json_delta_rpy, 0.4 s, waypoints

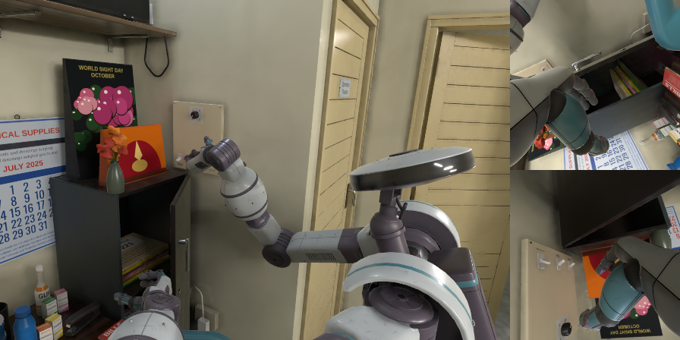R 842 -242 1430, 65 -69 31, 62 25 -74, 57, tips 22 6 153, 22 110 155, 8 55 93. L 749 176 1093, 98 0 -20, 0 100 1, 70, tips 21 -13 153, 30 -103 155, 6 -103 154. Camera 64 792 1678, 44 -86 -24, -88 -46 5

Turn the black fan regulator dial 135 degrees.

{"right": {"position": {"x": 67.1, "y": -45.9, "z": 65.6}, "rotation": {"roll": -8.1, "pitch": 2.3, "yaw": -13.7}, "thumb": {"thumb_x": 0.0, "thumb_y": 0.8, "thumb_z": 0.4}, "index": {"index_x": 0.1, "index_y": -0.3, "index_z": -0.4}, "middle": {"middle_x": 0.0, "middle_y": 0.0, "middle_z": -0.4}}, "left": {"position": {"x": 0.0, "y": -0.1, "z": 0.2}, "rotation": {"roll": 0.0, "pitch": 0.0, "yaw": -0.1}, "thumb": {"thumb_x": 0.1, "thumb_y": 0.5, "thumb_z": 0.2}, "index": {"index_x": -0.2, "index_y": 0.6, "index_z": 0.0}, "middle": {"middle_x": 0.1, "middle_y": 0.6, "middle_z": 0.0}}}
